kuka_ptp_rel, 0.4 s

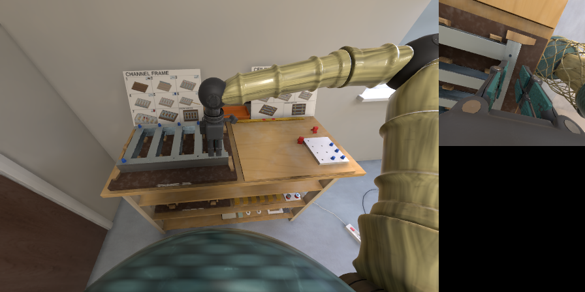R joints 116 31 77 125 108 78 -5, 527 19 128, 1 1 -100, -100 -9 -1, 25. Torso joints 553. Base. Head 0 46. Camera 131 -1 553, 70 0 -72, 0 -100 0

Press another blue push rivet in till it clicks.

PTP_REL {A1 1.14, A2 14.18, A3 -2.35, A4 4.32, A5 -1.41, A6 3.22, A7 -9.24}
GRIP(25.8)
